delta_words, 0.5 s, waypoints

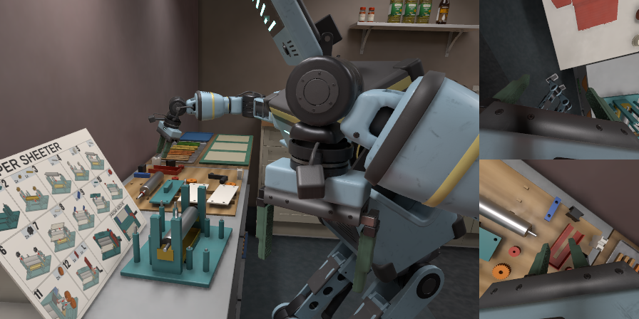R -312 367 1351, -33 94 1, -62 -23 75, 37. L 93 232 362, 0 100 0, -85 0 52, 110. Base. Camera 471, 1 27 96, 100 -3 0

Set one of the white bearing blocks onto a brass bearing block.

R left 28 down 20 away 91 tipnear 12 cw 31 tipleft 3 L right 0 B500500500
